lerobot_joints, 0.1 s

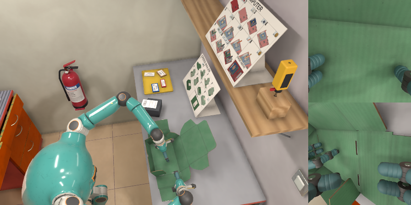R joints 91 49 -42 66 -69 79 -63, 629 -82 64, -5 74 -67, 3 -67 -74, 41, tips 0 -29 130, 12 28 131, -12 28 130. L joints 131 54 -107 92 -85 64 -20, 600 129 20, 22 3 -98, 9 -100 -1, 91, tips 0 54 145, 12 -52 147, -12 -56 145. Torso joints 357. Base. Camera 489 -702 1404, 5 68 -73, 99 -13 -5
{"right_j1.pos": 90.9, "right_j2.pos": 49.5, "right_j3.pos": -41.5, "right_j4.pos": 66.3, "right_j5.pos": -69.2, "right_j6.pos": 78.7, "right_j7.pos": -63.2, "right_grip.pos": 32, "right_thumb_x.pos": 0.0, "right_thumb_y.pos": -29.4, "right_thumb_z.pos": 129.9, "right_index_x.pos": 11.5, "right_index_y.pos": 28.3, "right_index_z.pos": 130.8, "right_middle_x.pos": -11.5, "right_middle_y.pos": 28.0, "right_middle_z.pos": 130.5, "left_j1.pos": 131.2, "left_j2.pos": 54.4, "left_j3.pos": -106.8, "left_j4.pos": 92.4, "left_j5.pos": -84.6, "left_j6.pos": 63.8, "left_j7.pos": -20.5, "left_grip.pos": 72, "left_thumb_x.pos": 0.0, "left_thumb_y.pos": 53.7, "left_thumb_z.pos": 145.4, "left_index_x.pos": 11.5, "left_index_y.pos": -52.3, "left_index_z.pos": 146.8, "left_middle_x.pos": -11.5, "left_middle_y.pos": -56.3, "left_middle_z.pos": 144.9, "t1.pos": 357.0, "forward.pos": 0.0, "left.pos": 0.0, "turn_left.pos": 0.0}

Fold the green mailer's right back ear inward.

{"right_j1.pos": 94.1, "right_j2.pos": 44.8, "right_j3.pos": -42.4, "right_j4.pos": 54.9, "right_j5.pos": -72.1, "right_j6.pos": 79.4, "right_j7.pos": -77.5, "right_grip.pos": 32, "right_thumb_x.pos": 0.0, "right_thumb_y.pos": -29.4, "right_thumb_z.pos": 129.9, "right_index_x.pos": 11.5, "right_index_y.pos": 27.7, "right_index_z.pos": 130.9, "right_middle_x.pos": -11.5, "right_middle_y.pos": 27.9, "right_middle_z.pos": 131.0, "left_j1.pos": 130.2, "left_j2.pos": 54.1, "left_j3.pos": -107.3, "left_j4.pos": 92.2, "left_j5.pos": -85.2, "left_j6.pos": 62.8, "left_j7.pos": -20.2, "left_grip.pos": 70, "left_thumb_x.pos": 0.0, "left_thumb_y.pos": 53.5, "left_thumb_z.pos": 146.0, "left_index_x.pos": 11.5, "left_index_y.pos": -52.1, "left_index_z.pos": 146.7, "left_middle_x.pos": -11.5, "left_middle_y.pos": -51.7, "left_middle_z.pos": 147.1, "t1.pos": 356.5, "forward.pos": 0.0, "left.pos": 0.1, "turn_left.pos": 0.0}
